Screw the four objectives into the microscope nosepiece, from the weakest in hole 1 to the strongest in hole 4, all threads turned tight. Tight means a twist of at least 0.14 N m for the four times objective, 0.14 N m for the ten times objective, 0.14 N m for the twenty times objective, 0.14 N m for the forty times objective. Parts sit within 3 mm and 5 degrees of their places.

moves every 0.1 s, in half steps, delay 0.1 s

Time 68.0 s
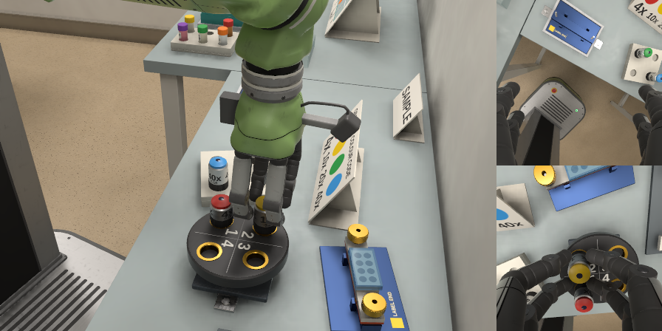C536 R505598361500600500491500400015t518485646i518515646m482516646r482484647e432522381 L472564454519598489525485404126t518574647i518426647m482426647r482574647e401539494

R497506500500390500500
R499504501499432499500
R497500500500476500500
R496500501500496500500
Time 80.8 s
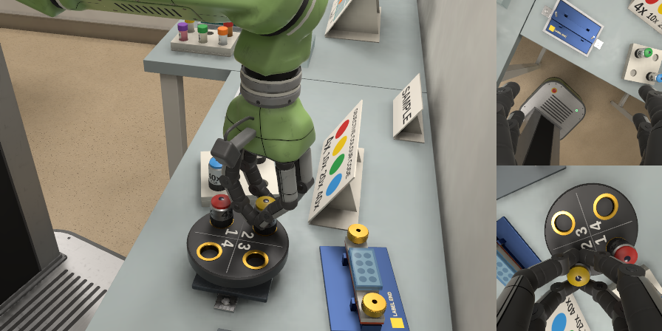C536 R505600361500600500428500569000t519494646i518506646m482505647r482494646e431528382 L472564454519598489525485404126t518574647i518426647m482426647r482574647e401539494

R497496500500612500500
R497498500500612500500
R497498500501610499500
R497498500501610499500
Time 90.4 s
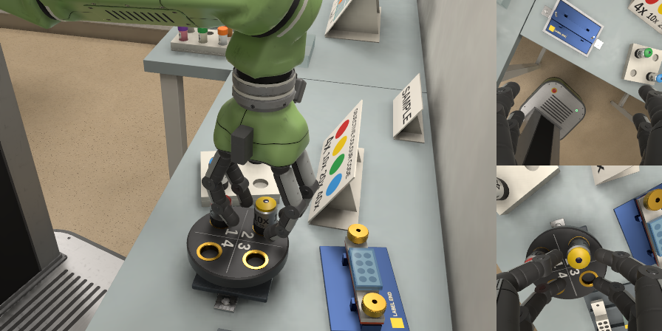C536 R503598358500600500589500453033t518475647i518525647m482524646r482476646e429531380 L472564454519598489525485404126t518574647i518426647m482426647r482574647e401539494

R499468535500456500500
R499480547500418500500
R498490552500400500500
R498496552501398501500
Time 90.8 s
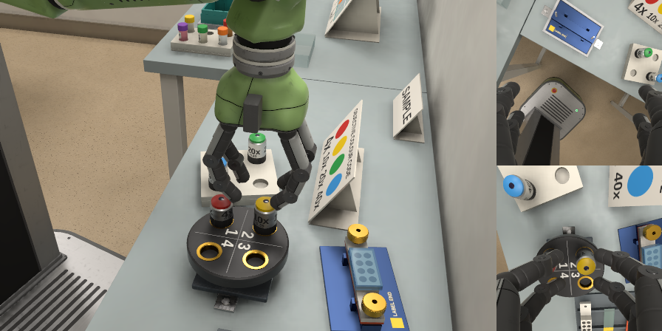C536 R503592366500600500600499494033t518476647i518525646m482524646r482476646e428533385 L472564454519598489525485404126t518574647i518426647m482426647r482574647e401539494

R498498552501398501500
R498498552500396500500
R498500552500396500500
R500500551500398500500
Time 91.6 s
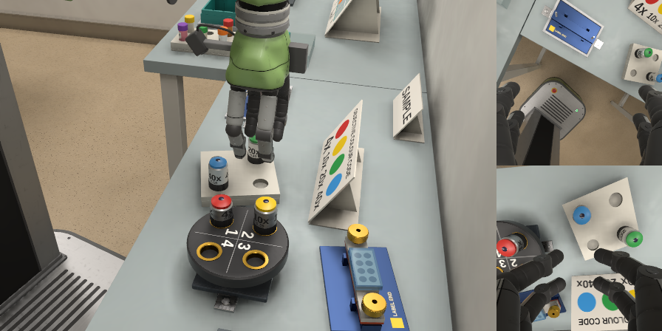C536 R504593389500600500509500600033t518476647i518525646m482524646r482476646e426533395 L472564454519598489525485404126t518574647i518426647m482426647r482574647e401539494

R500504551500396500500
R497506551500396500500
R498508549500398500500
R499514547500400500500
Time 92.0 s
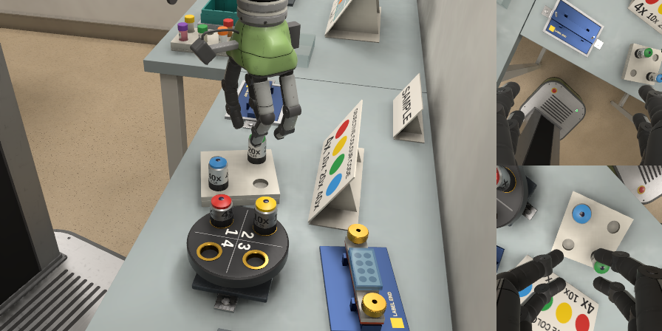C536 R504594400500600500436500577033t518476647i518525646m482524646r482476646e427532400 L472564454519598489525485404126t518574647i518426647m482426647r482574647e401539494

R499516538500414500500
R497518524500432500500
R498510510500460500500
R497502503
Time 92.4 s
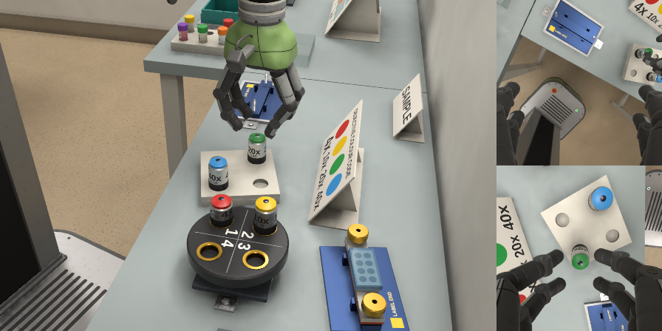C536 R504598407499600500404500529033t518476647i518525646m482524646r482476646e427532402 L472564454519598489525485404126t518574647i518426647m482426647r482574647e401539494

hold
hold
R497514500t500503500i500497500m500498500r500502500
R497530500t500505500i500495500m500496500r500505500
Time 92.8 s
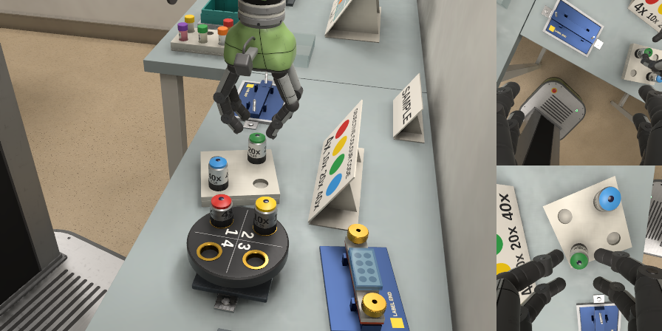C536 R504599407500600500404500526032t518476647i518524646m482524646r482476646e427532402 L472564454519598489525485404126t518574647i518426647m482426647r482574647e401539494

R497538500m500496500
R499538499501500499500t500508497i500488496m500488496r500512496
R499528499t500501500i500499500m500499500r500501500
R497516500m500501501
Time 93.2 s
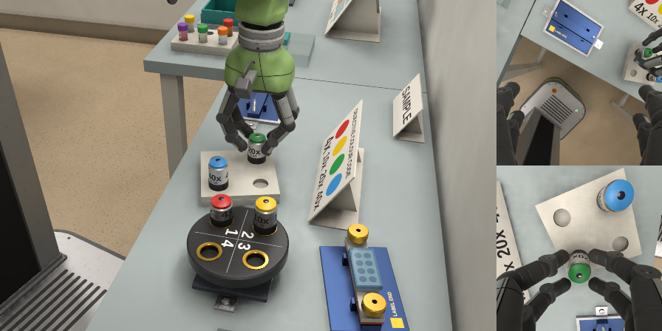C536 R504607407500600500404500526016t518483645i518515645m482515644r482485645e428533402 L472564454519598489525485404126t518574647i518426647m482426647r482574647e401539494

Rr500496502
R497500500
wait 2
Rt500505500i500496500m500496500r500505500
hold
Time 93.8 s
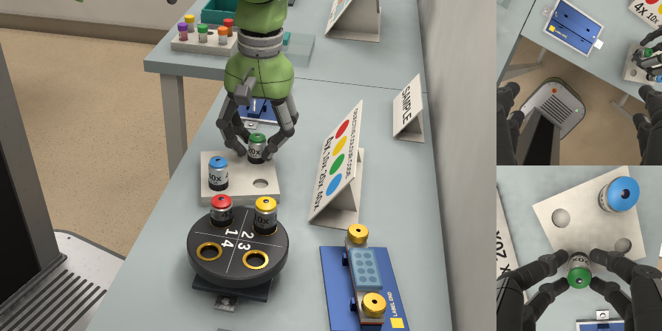C536 R504608407500600500404500527022t518481647i518519646m482519646r482481647e428533402 L472564454519598489525485404126t518574647i518426647m482426647r482574647e401539494

Rt500505500i500495500m500495500r500505500
Rt500505500i500495500m500495500r500505500
Rt500505500i500495500m500495500r500505500
Rt500505500i500495500m500495500r500505500
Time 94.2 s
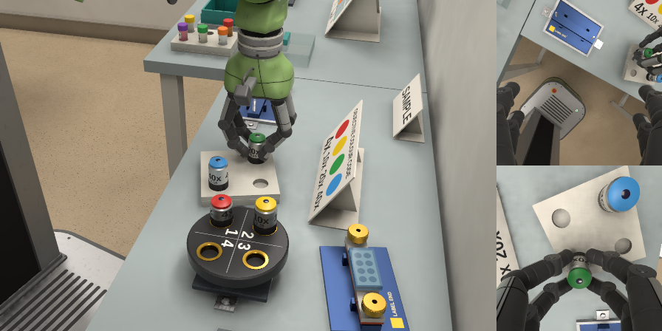C536 R504608407500600500404500527009t518488647i518513646m482513646r482487647e428533402 L472564454519598489525485404126t518574647i518426647m482426647r482574647e401539494

Rt500505500i500495500m500495500r500505500
Rt500505500i500495500m500495500r500505500
Ri500495500m500495500r500505500
Rt500502499i500498499m500498499r500502499
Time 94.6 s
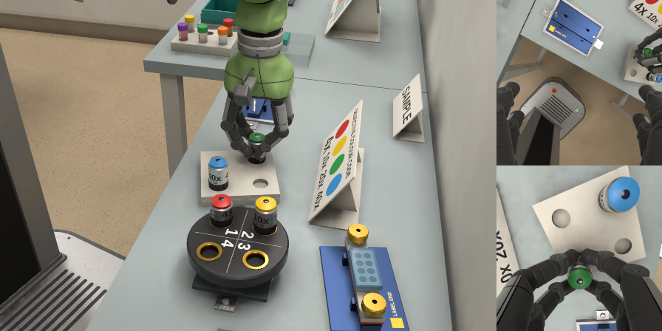C536 R504608407500600500404500527000t518493647i518509647m482509647r482492647e428533402 L472564454519598489525485404126t518574647i518426647m482426647r482574647e401539494

Rt500506497i500492496m500492496r500508496
Rt500510496i500487494m500487494r500513494
Rt500511495i500485493m500485493r500515493
hold
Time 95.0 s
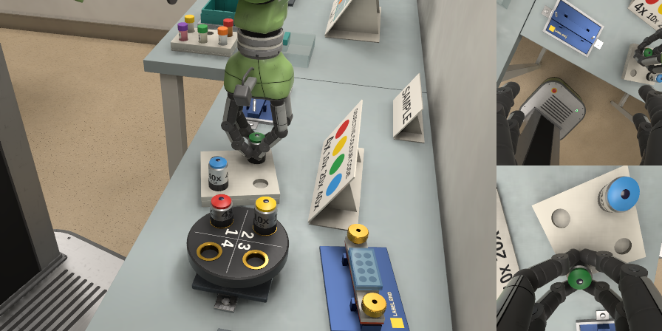C536 R504608407500600500404500527000t519495647i518507646m482506646r482494646e428533402 L472564454519598489525485404126t518574647i518426647m482426647r482574647e401539494

Ri500486494
hold
R498486494
R498468489
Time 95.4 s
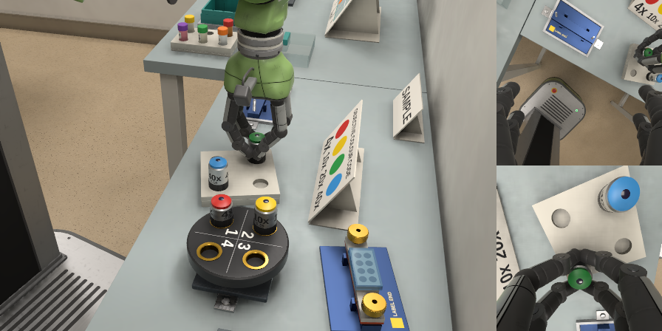C536 R504608407500600500404500526000t519496646i518507646m482506646r482495646e428533402 L472564454519598489525485404126t518574647i518426647m482426647r482574647e401539494

R496454469500482500500
R495444440500448500500
R495444419500418500500
R494446409500402500500
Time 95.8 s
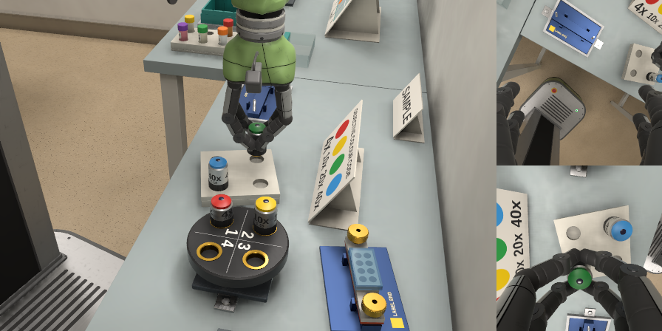C536 R504597396500600500400500492000t519496646i518507646m482506646r482495646e426532397 L472564454519598489525485404126t518574647i518426647m482426647r482574647e401539494

R493454405499396501500
R493460405499396501500
R495464403500396500500
R496468402500394500500
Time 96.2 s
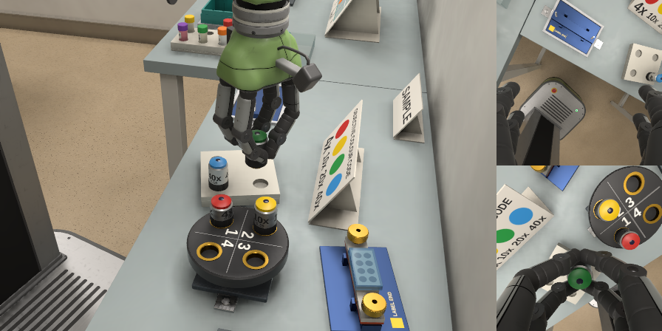C536 R503588375500600501434501425000t519496646i518507646m482506646r482495646e427526388 L472564454519598489525485404126t518574647i518426647m482426647r482574647e401539494

R495476400497394500500
R495488400497394500500
R494516412500396500500
R496548432500398500500
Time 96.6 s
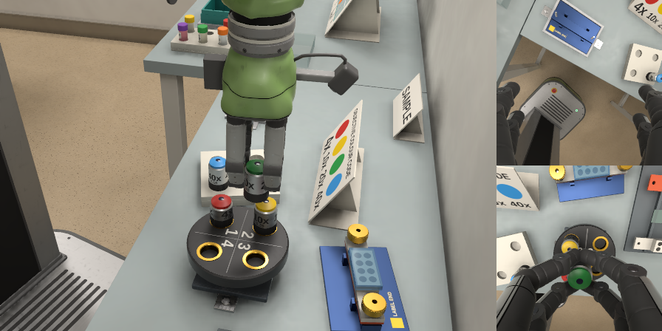C536 R502587354500600501507501400000t519496646i518507646m482506646r482495646e429520378 L472564454519598489525485404126t518574647i518426647m482426647r482574647e401539494

R495560459499422499500
R497546484499462499500
R499526499
R498510504
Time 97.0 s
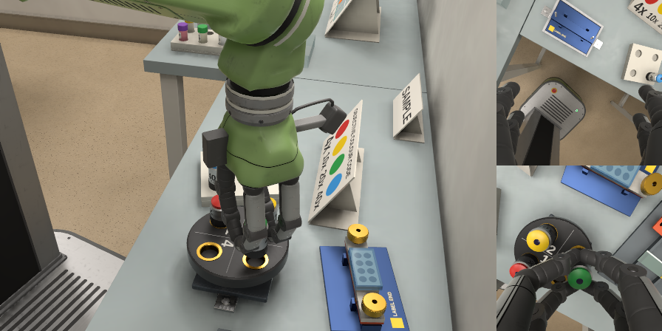C536 R502597348500600500542500409000t519496646i518507646m482506646r482495646e431520375 L472564454519598490525485404126t518574647i518426647m482426647r482574647e401539494

hold
hold
hold
R499500501
R500504503
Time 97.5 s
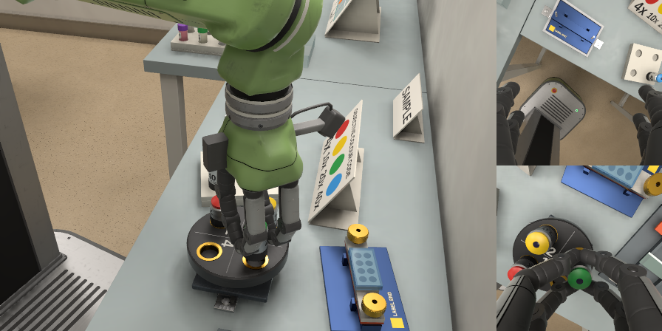C536 R502598348500600500542500409000t519496646i518507646m482506646r482495646e431520375 L472564454519598489525485404126t518574647i518426647m482426647r482574647e401539494

R500506503
R499504501
R499504501
R497504500
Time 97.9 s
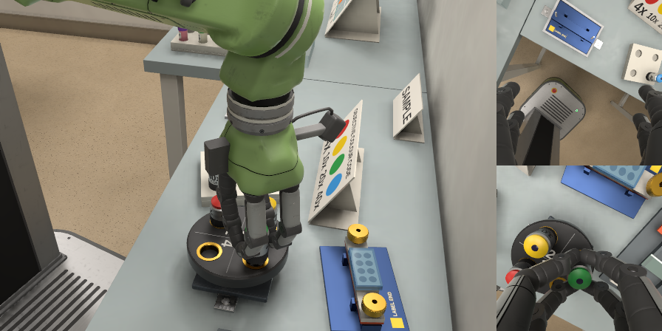C536 R502599348500600500542500409000t519496646i518507646m482506646r482495646e431520375 L472564454519598489525485404126t518574647i518426647m482426647r482574647e401539494

R497502500
R497502500500504500500
R499500501500524500500m500487494
R499498501500548500500
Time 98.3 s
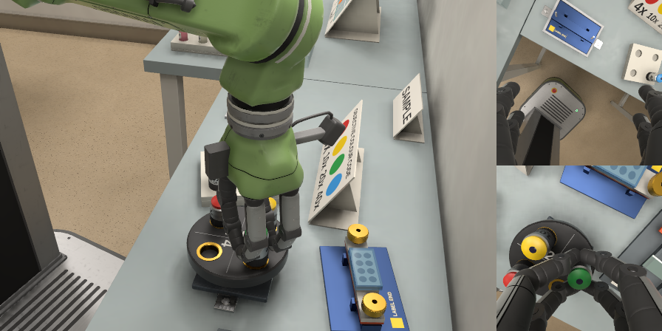C536 R502600348500600500538500408000t519495646i518507646m482506646r482495646e432521375 L472564454519598489525485404126t518574647i518426647m482426647r482574647e401539494

R499498501500580500500
R499500501500606500500
R500500500500616500500
R500498500499618499500
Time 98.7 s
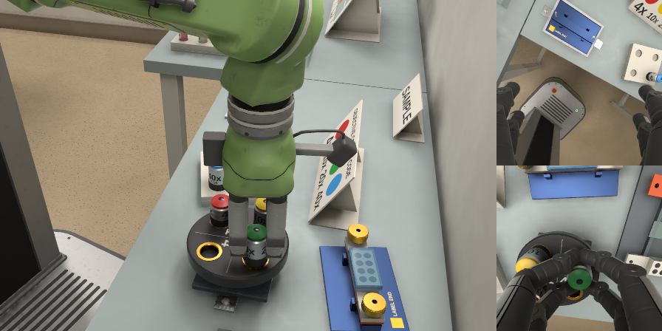C536 R502600348500600500475500403000t519496646i518507646m482506646r482495646e431522375 L472564454519598489525485404126t518574647i518426647m482426647r482574647e401539494

R500498500499618499500
R500500500500618500500
R499500499500618500500
R499498499500618500500
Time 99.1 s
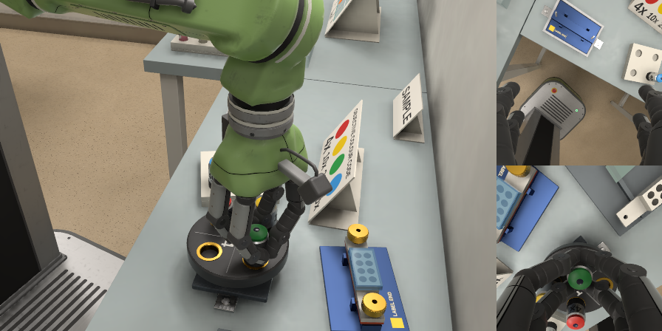C536 R502600348500600500409500458000t519496646i518507646m482506646r482495646e431524375 L472564454519598489525485404126t518574647i518426647m482426647r482574647e401539494

R499498499500618500500
R499500499500618500500
R499498499499618499500
R499498499499618499500
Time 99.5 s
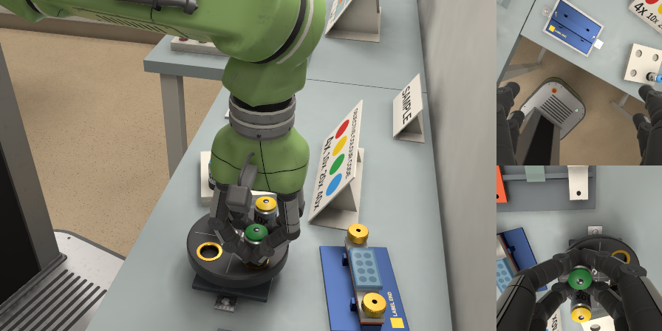C536 R502600348500600500410500544000t519496646i518507646m482506646r482495646e431526375 L472564454519598489525485404126t518574647i518426647m482426647r482574647e401539494

R499500499501618499500
R497500500501618499500
R497498500500618500500
R497498500500618500500
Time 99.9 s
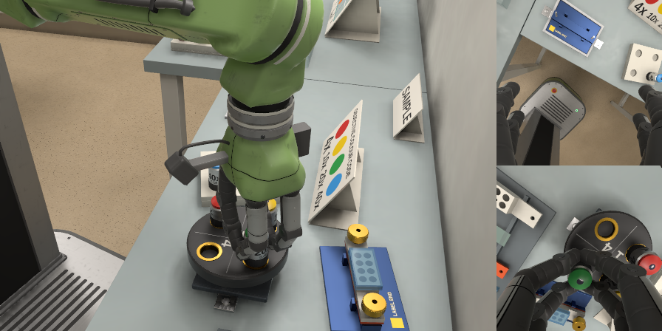C536 R502600348500600500477500597000t519496646i518507646m482506646r482495646e431527375 L472564454519598489525485404126t518574647i518426647m482426647r482574647e401539494

R497500500500618500500
R497500500500618500500
R497498500500620500500
R497498500500618500500
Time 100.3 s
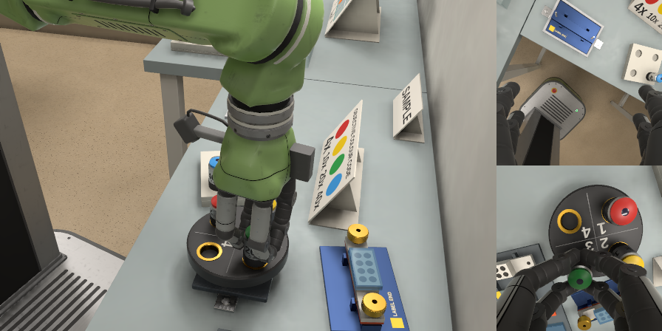C536 R502600348500600500561500579000t519496646i518507646m482506646r482495646e431528375 L472564454519598489525485404126t518574647i518426647m482426647r482574647e401539494

R497498500501618499500
R497496500500618497500
R497494500500618500500
R499492501500618500500
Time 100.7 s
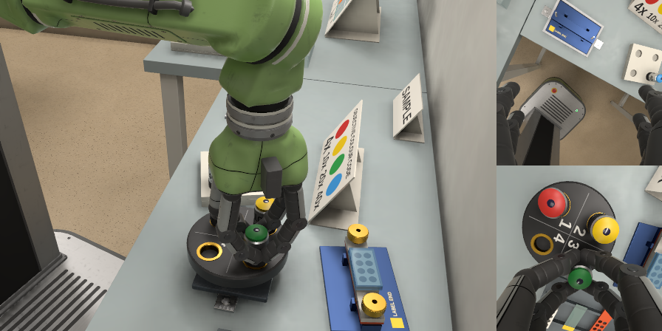C536 R502600348500600500600500503000t519496646i518507646m482506646r482495646e430529375 L472564454519598489525485404126t518574647i518426647m482426647r482574647e401539494

R499490501500618500500
R499490501499612499500
R499490501499570499500
hold
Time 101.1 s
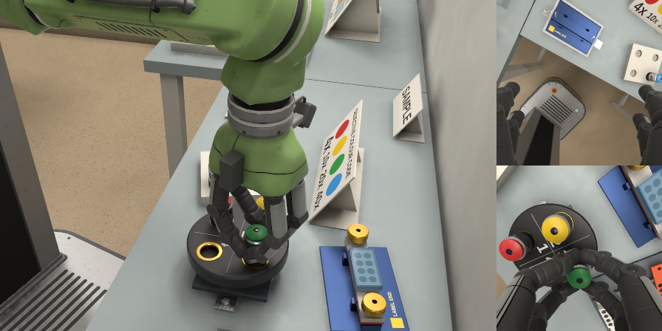C536 R502600348500600500570500429000t519496646i518507647m482506646r482495646e430530376 L472564454519598490525485404126t518574647i518426647m482426647r482574647e400539494

hold
R497492500501500499500
hold
hold
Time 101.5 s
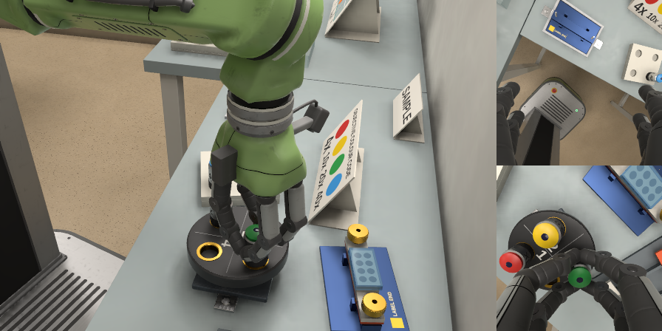C536 R502599348500600500567500426000t519496646i518507647m482506646r482495646e430530375 L472564454519598489525485404126t518574647i518426647m482426647r482574647e400539494

R499494501
R499494501500494500500t499504497i500492496m500492496r500507496
R497490500500474500500t499496499i500501499m500502499r500497499
R499486499500452500500t499490500i500508500m500508500r500491500
R499488501497420500500t500490501i500509501m500510501r500491501
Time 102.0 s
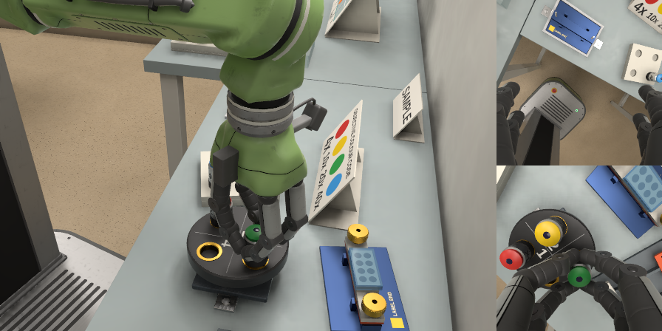C536 R502598348500600501576500435000t519493646i518508646m482507646r482492646e430529375 L472564454519598489525485404126t518574647i518426647m482426647r482574647e400539494

R496494501499396501500t500492501i500508501r500492501
R496502501501384501500i500503500
R497500500500382500500t500499500m500501500r500499500
R497500500500382500500t500501500
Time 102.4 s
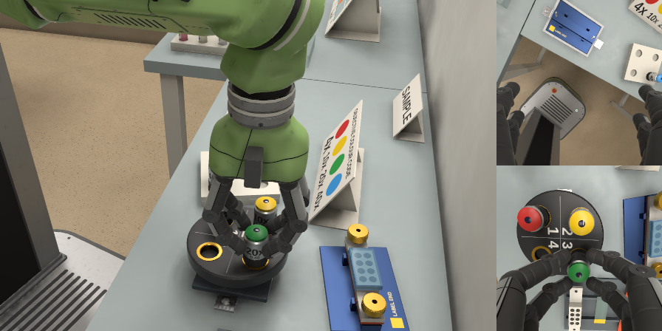C536 R502598348500600500600500507017t519483647i518516647m482516647r482483647e430529375 L472564454519598489525485404126t518574647i518426647m482426647r482574647e401539494

R499500501500382500500
R499498501500382500500
R496498501499380501500
R497498500500380500500
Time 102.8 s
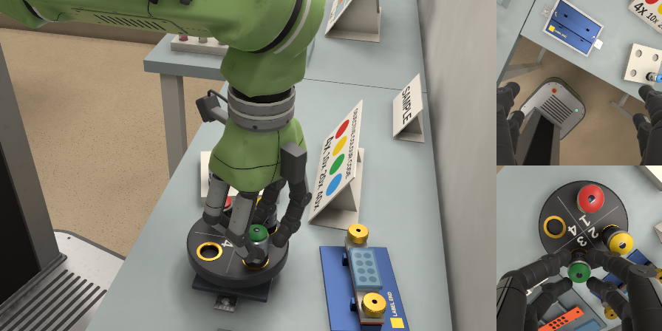C536 R502598348500600500557500582015t519484647i518516647m482516647r482484647e430528375 L472564454519598489525485404126t518574647i518426647m482426647r482574647e401539494

R497500503500382500500
R499498501500382500500
R496498501500382500500
R497498500500382500500
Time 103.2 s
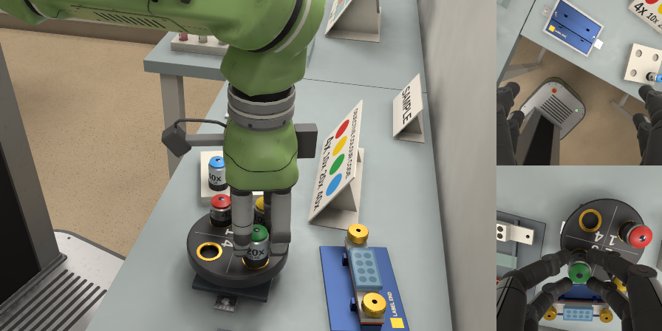C536 R502598348500600500472500596015t519484647i518516647m482516647r482484647e430527375 L472564454519598489525485404126t518574647i518426647m482426647r482574647e401539494

R497500500500380500500
R499496501499380499500
R499498501499382499500
R499498501500382500500
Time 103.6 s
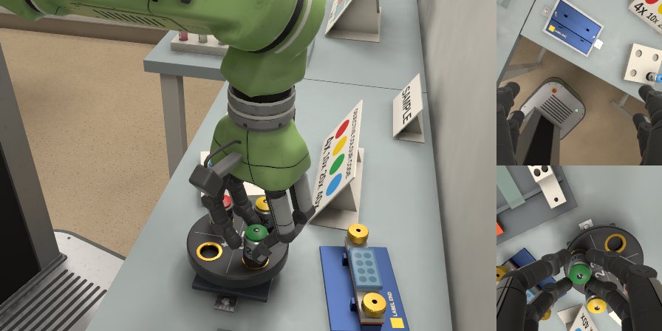C536 R502598348500600500408500539015t519484647i518516647m482516647r482484647e430525375 L472564454519598489525485404126t518574647i518426647m482426647r482574647e401539494

R497498500500382500500
R497498500500382500500
R497500500500382500500
R499498501499382499500
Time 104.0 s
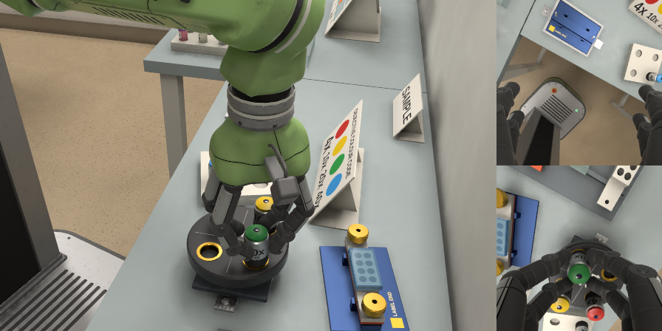C536 R502598348500600500412500453015t519484647i518516647m482516647r482484647e431523375 L472564454519598489525485404126t518574647i518426647m482426647r482574647e401539494

R499498501499382499500
R497498500500382500500
R497498500500382500500
R497502500500382500500
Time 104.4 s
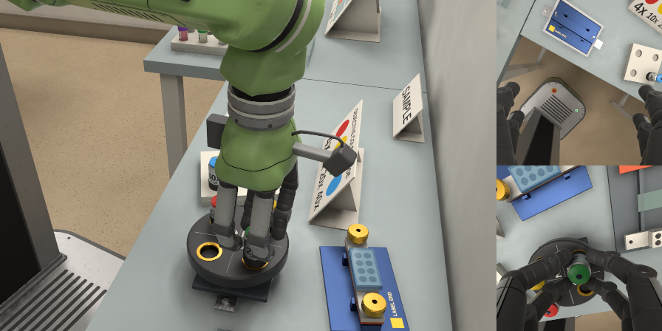C536 R502598348500600500481500402015t519484647i518516647m482516647r482484647e431522375 L472564454519598489525485404126t518574647i518426647m482426647r482574647e401539494

R496508501500390500500
R499504501500430500500
R499500501500474500500
R499498501
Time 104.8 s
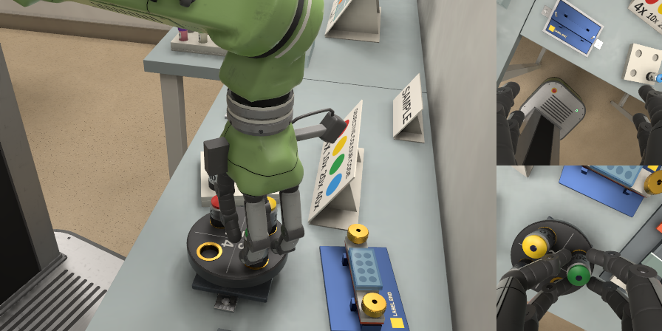C536 R502599348500600500544500410015t519484647i518516647m482516647r482484647e432520375 L472564454519598489525485404126t518574647i518426647m482426647r482574647e401539494

hold
Rt500503500i500497500m500497500r500503500
Rt500506500i500495500m500495500r500505500
Ri500495500m500495500r500505500
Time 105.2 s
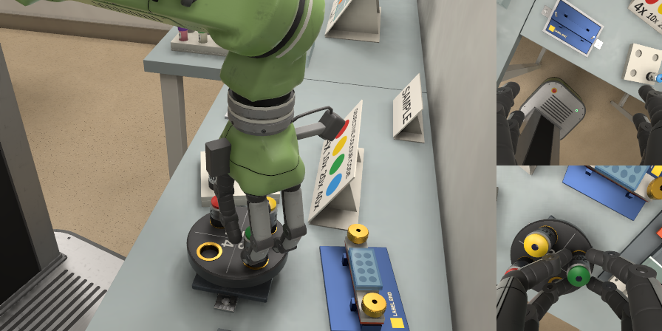C536 R502599348500600500544500410010t519487647i518513647m482514647r482486647e431520375 L472564454519598489525485404126t518574647i518426647m482426647r482574647e401539494

Rt500506500i500495500m500495500r500505500
Rt500506500i500495500m500495500r500505500
Rt500506500i500495500m500495500r500506500
Rt500502499m500499499r500502499
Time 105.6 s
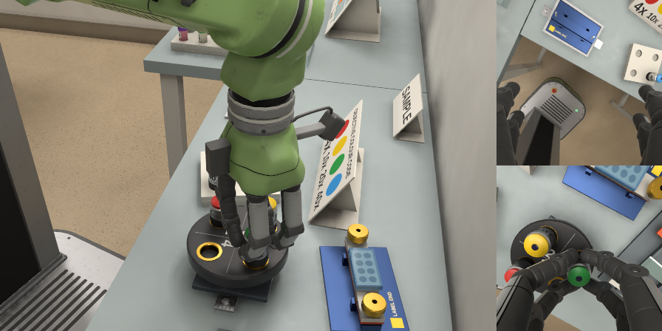C536 R502599348500600500544500410000t519494648i518508647m482509647r482491648e431520375 L472564454519598489525485404126t518574647i518426647m482426647r482574647e401539494

Rt500505498i500493497m500492497r500508497
Rt500509495i500488494m500487494r500513494
Rt500511495i500485493m500484493r500516493
R497498500500504500500
R497498500500520500500m500487494
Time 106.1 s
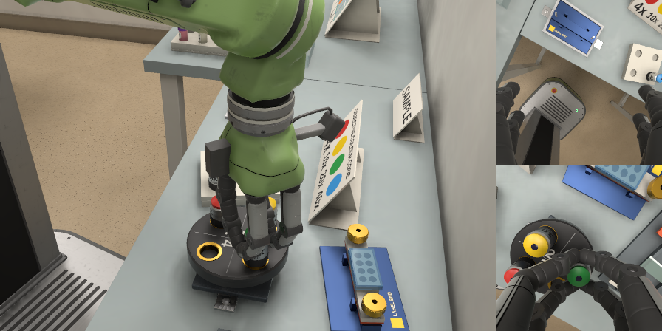C536 R502599348500600500543500410000t519495646i518507646m482506646r482494646e431520375 L472564454519598489525485404126t518574647i518426647m482426647r482574647e401539494

R497498500500542500500r500513494
R497498500499572499500
R499498501499596499500
R499498501500608500500
